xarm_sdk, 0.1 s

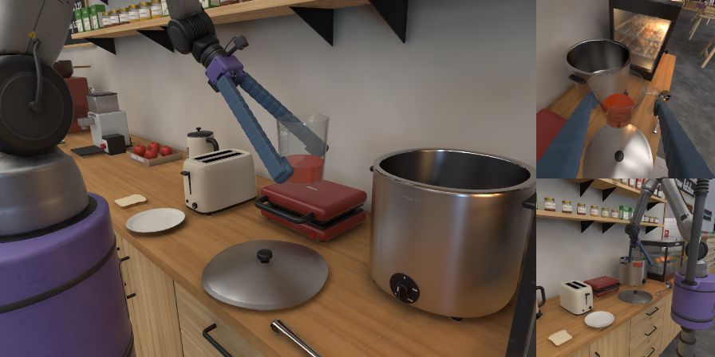R 559 -106 323, 24 -66 -71, -94 -34 0, 175. Camera -54 -692 568, 62 72 -32, 75 -66 -4
arm.set_servo_cartesian([558.8, -106.0, 323.1, -179.6, -44.7, -70.6])
arm.set_gripper_position(785)

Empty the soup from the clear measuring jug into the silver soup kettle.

arm.set_servo_cartesian([561.1, -158.2, 336.6, -180.0, -45.3, -71.3])
arm.set_gripper_position(743)
